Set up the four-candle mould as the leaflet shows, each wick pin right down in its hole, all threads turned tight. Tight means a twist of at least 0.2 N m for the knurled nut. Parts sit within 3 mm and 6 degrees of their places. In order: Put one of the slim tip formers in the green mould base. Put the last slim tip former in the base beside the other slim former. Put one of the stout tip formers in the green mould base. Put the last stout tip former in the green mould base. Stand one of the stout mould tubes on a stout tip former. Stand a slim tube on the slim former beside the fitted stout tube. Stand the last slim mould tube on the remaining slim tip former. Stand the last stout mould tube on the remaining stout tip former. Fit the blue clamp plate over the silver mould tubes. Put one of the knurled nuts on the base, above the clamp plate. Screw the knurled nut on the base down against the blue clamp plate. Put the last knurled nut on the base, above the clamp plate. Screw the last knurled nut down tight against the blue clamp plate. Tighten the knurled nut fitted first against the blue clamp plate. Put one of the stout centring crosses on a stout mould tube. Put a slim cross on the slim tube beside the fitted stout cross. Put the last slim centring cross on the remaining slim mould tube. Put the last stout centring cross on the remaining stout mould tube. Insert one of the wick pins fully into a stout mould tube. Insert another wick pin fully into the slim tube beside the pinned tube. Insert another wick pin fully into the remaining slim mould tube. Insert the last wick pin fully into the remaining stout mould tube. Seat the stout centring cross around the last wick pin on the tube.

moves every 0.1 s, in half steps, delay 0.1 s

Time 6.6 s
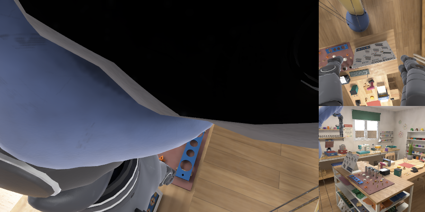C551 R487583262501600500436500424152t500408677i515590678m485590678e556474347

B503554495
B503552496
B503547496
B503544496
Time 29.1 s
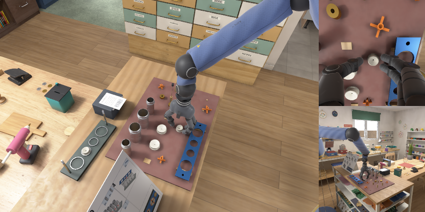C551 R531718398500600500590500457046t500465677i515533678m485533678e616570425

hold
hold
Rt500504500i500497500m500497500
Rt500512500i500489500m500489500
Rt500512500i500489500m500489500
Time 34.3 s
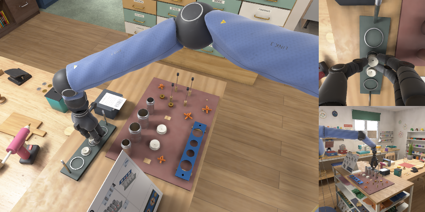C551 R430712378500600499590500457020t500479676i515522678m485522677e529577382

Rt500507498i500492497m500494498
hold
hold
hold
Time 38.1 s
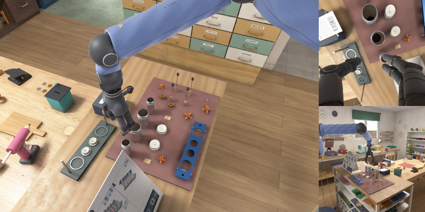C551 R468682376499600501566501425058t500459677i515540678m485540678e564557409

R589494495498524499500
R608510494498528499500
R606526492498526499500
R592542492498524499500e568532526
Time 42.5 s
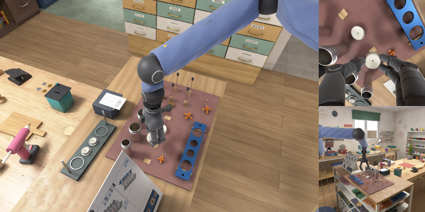C551 R496695374499600500546500411035t500471676i515529678m485529678e582565417

R391438468501474498500
R375458463500472500500
R373478462500470500500e389484444
R372492461502470501500
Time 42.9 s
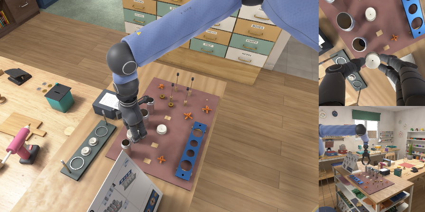C551 R472684367500600499562499422035t500471676i515529678m485529678e561559407

R372500461502470501500
R373512462502470501500
R372516464503470502500
R375528463503472502500
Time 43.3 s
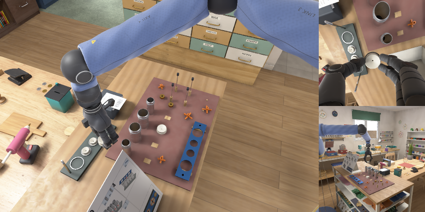C551 R444685360501600499578499438035t500471676i515529678m485529678e536561390

R384540465502474504500
R406558472502476504500
R428574479502480501500
R457582487503490502500
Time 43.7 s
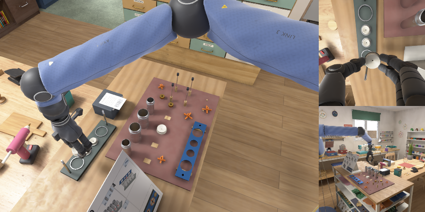C551 R422695353501600499588498453035t500471676i515529678m485529678e519569370

R480582493502496504500
R496564499
R502540501
R503518500
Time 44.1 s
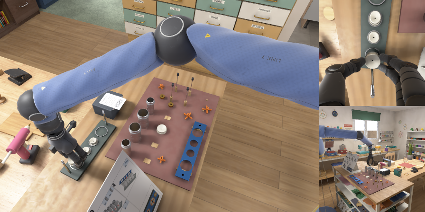C551 R417711352501600499590499456035t500471676i515529678m485529678e515579365

hold
hold
R502498497
hold
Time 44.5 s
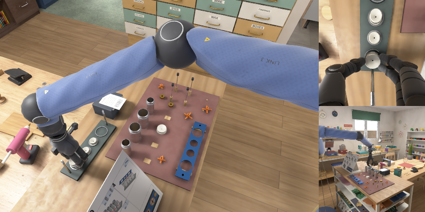C551 R417712352500600500590500456035t500471676i515529678m485529678e516580365

hold
hold
hold
R501508498
R502518497
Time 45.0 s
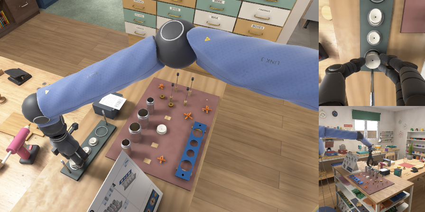C551 R417712352500600500590500456035t500471676i515529678m485529678e516580365

R502522497
R501516498
hold
hold
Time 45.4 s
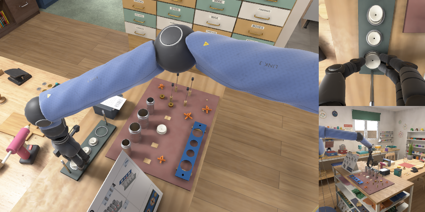C551 R418717352500600500590500456035t500472676i515529678m485529678e516583364

Rt500507498i500493498m500494498
Rt500502500i500498500m500498500
Rt500499500i500501500m500501500
Rt500498500i500502500m500502500
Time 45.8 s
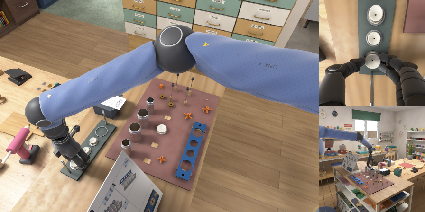C551 R418717352500600500590500456037t500470677i515530678m485529678e516583364

Rt500497500i500503500m500503500
Rt500496500i500504500m500504500
Rt500492500i500510500m500510500
Rt500493500i500507500
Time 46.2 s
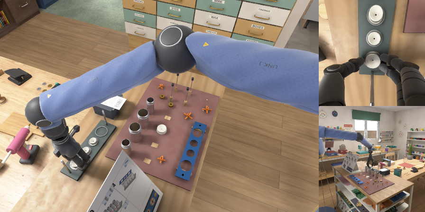C551 R418717352500600500590500456047t500465677i515535678m485534678e516583364

R502498497i500504500m500505500
Rm500501500
Rm500499500
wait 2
R500478497t500498500i500501500m500501500
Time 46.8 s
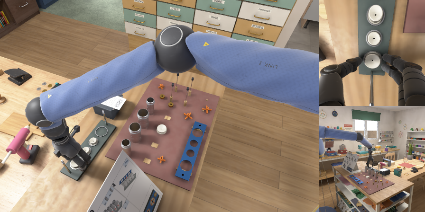C551 R418717352500600500590500456056t500461677i515539678m485539678e516583364

R502456497
R510428503
R522414507500504500500
R544404518500510500500
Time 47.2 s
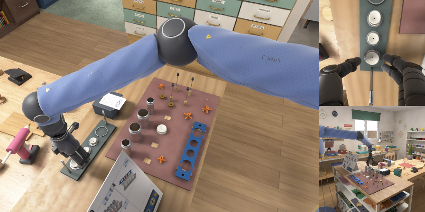C551 R419706353500600500590501456058t500459677i515539678m485540678e519574371

R567416528498516499500
R589430542498520499500
R605444550498522499500
R616464552498524496500e591476582
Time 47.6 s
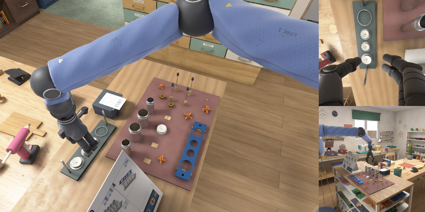C551 R437689361498600501583502444058t500459677i515540678m485540678e536564389

R619476555498526496500e597484578
R617486554500526497500e600494573
R621492556498528499500
R620496553497528498500
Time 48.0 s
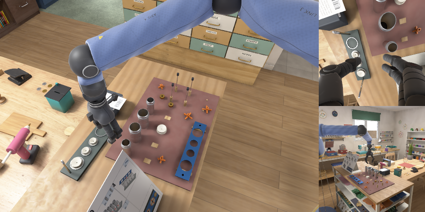C551 R462685374499600501570501429058t500459677i515540678m485540678e559561406

R623496556498528496500
R619496555500526497500
R619502555500524497500e612498544
R617516554498524499500e612504537
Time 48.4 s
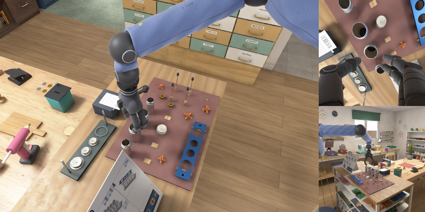C551 R484685385499600500557501418058t500459677i515540678m485540678e584561418

R607530551498522499500
R587550541500518497500
R562566527501514498500
R536572515
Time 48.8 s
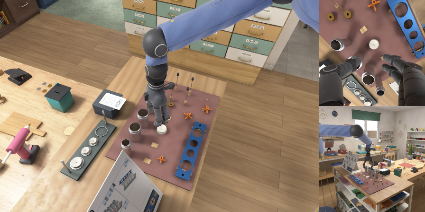C551 R506695396500600500543500410058t500459677i515540678m485540678e601567423

R518572506500504500500
R506556499e494532498
R501532498
R502514497
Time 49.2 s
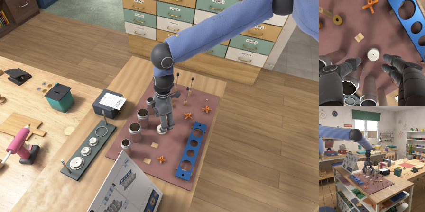C551 R508707397500600500541500409058t500459677i515540678m485540678e601573423

hold
hold
R500498497
hold
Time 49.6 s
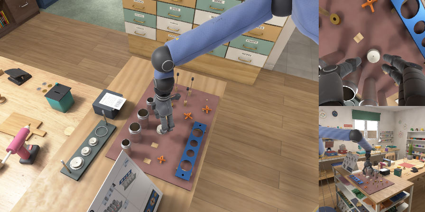C551 R509708397500600500541500409058t500459677i515540678m485540678e602574423

hold
hold
hold
R502508494
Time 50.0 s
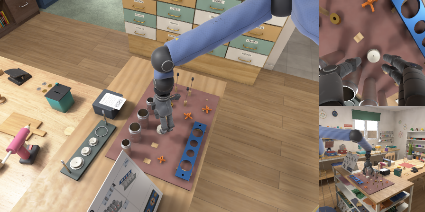C551 R509709397500600500541500409058t500459677i515540678m485540678e602574423

R505522494
R505532494
R501532496
R501524496
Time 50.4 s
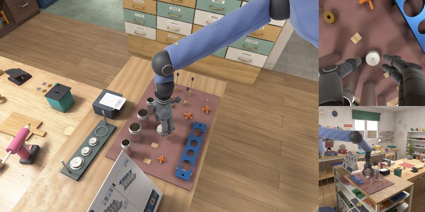C551 R509715397500600500541500409058t500459677i515540678m485540678e601578422

R501516496
hold
R500500497
hold
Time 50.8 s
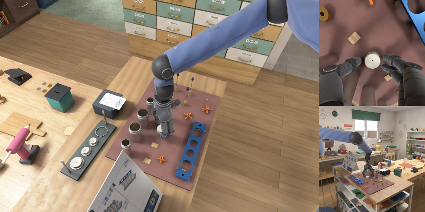C551 R509717396500600500541500409058t500459677i515540678m485540678e601579422

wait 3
R500496497
hold
R500496497
hold
hold
Rt500509500i500491500m500491500
Rt500512500i500488500m500488500
Rt500513500i500488500m500488500
Rt500503499i500498499m500498499
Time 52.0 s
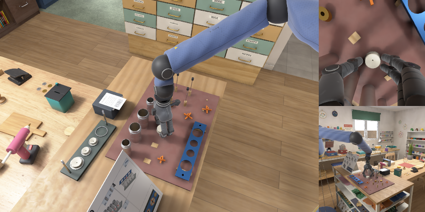C551 R509717396500600500541500409040t500468677i515531678m485531678e601579422

Rt500504498i500497499m500497499
Rt500508497i500494498m500495498
Ri500493499m500494499
Rt500508498i500493498
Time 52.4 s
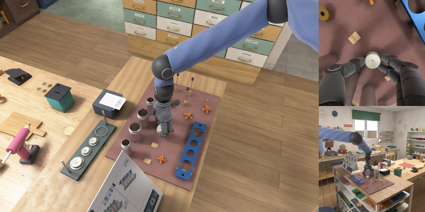C551 R509717396500600500541500409036t500471676i515529678m485529678e601579422

R500496497i500493498m500494499
Rt500508498i500492498
Rt500509498
R500488497
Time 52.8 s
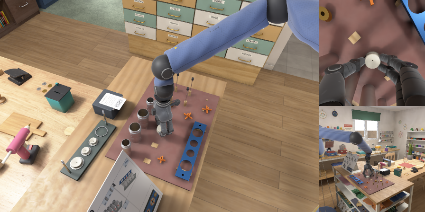C551 R509717396500600500541500409035t500471676i515529678m485528678e601579422

R500470497m500494498
R498442496
R495416496e502456504
R481396496501494498500e493442502
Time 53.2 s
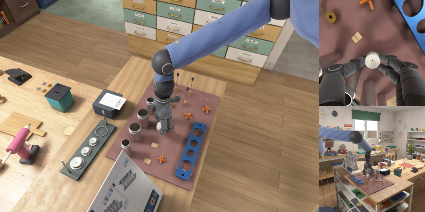C551 R509707396499600500541500409035t500471676i515529678m485528677e602573423

R466384495501486498500e478434499
R448384493501480498500e465436493
R428390493498474499500e444442485
R412406491500472497500e426448479
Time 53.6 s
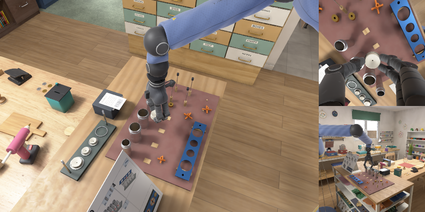C551 R498683396499600500554500416035t500471676i515529678m485528677e595559421

R400418492501472498500
R402436491500474500500e414450468
R413452492500478500500e415444463
R432466494502482501500e431460468
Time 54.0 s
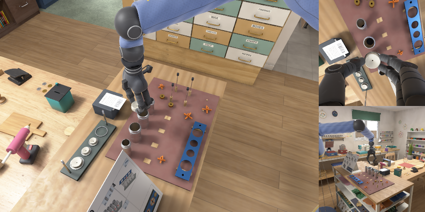C551 R478670395500600500568499427035t500471676i515529678m485528677e578547415

R445474493502486501500
R445480493502486501500
R422478494502482501500
R402488491502478501500
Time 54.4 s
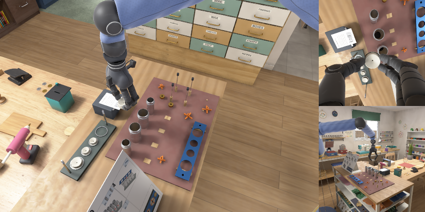C551 R464665394500600500577500436035t500471676i515529678m485528677e565544408

R393504489502476501500
R402526491502476501500
R419546491502480501500
R442574494502482501500
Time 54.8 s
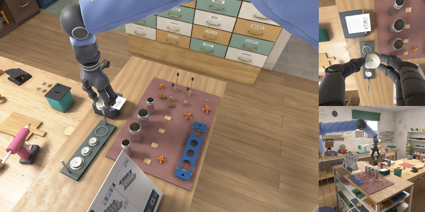C551 R443671392501600500586499449035t500471676i515529678m485528677e546548397

R461600495502484501500
R480616497503490502500
R490626497
R498616499
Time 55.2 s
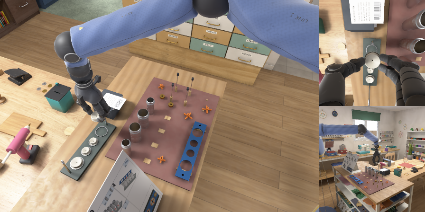C551 R437697392501600500590499457035t500471676i515529678m485528677e537563390

R502598497
R504572498
R504546498
R502524497
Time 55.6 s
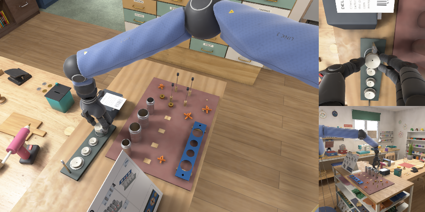C551 R437711392500600500590500456035t500471676i515529678m485528677e535575388

R501510496
hold
hold
hold
hold
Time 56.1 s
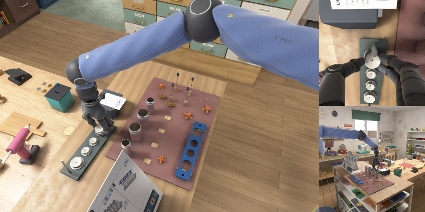C551 R437712392500600501590500456035t500471676i515529678m485528677e535576388

hold
R502498497
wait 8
R501506498498500499500
R500516500
R500520497
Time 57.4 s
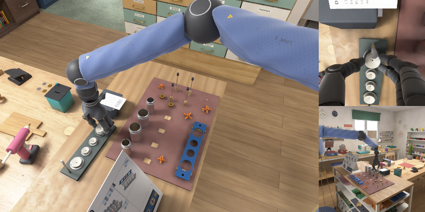C551 R437714392500600500590499456035t500471676i515529678m485528677e535577387

R500514497
hold
R501498498
hold
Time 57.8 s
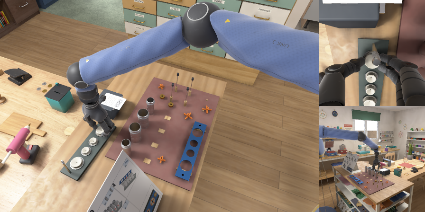C551 R437717392500600500590499456035t500471676i515529678m485528677e534579387

hold
Rt500505499i500496499m500497500
Rt500499500i500499500m500499500
Rt500499500i500502500m500501500
Rt500498500i500503500m500503500
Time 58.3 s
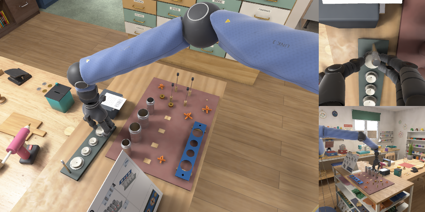C551 R437717392500600500590500456037t500469677i515529678m485528678e534579387

Rt500497500i500504500m500504500
Rt500492500i500508500m500508500
Ri500506500m500507500
Rt500495500i500504500
